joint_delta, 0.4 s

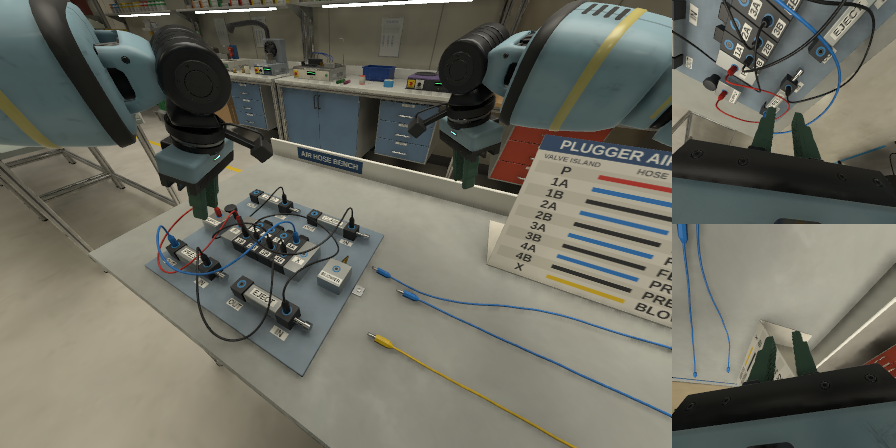R joints 144 27 -107 69 96 -102 -60, 619 -269 198, 4 -31 -95, 99 12 0, 23. L joints 149 32 -106 94 102 -102 -41, 532 222 195, 6 31 -95, -99 14 -2, 23. Torso joints 367. Base. Head -1 41. Camera 212 -1 427, 76 -1 -65, -1 -100 0

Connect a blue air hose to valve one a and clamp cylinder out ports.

R524523446555437482497500 L518453473544478449535500 T499 B500500500
